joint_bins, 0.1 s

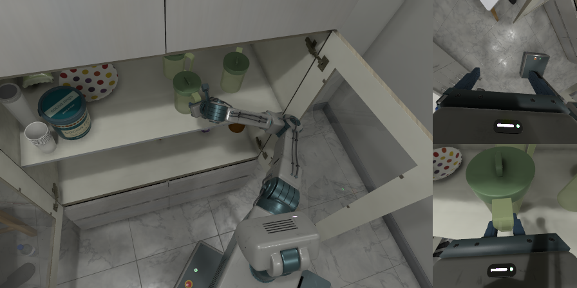R joints 13 67 127 36 -93 60, 528 -517 1200, 61 -40 -68, -55 -83 0, 27. L joints 3 123 87 122 -94 -3, 440 619 1401, 0 0 -100, 0 -100 0, 110. Torso joints 852. Camera 223 190 2278, 11 -47 -88, -88 -45 13

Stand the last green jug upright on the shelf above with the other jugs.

127 129 128 128 129 129 1 128 128 128 128 128 128 255 128
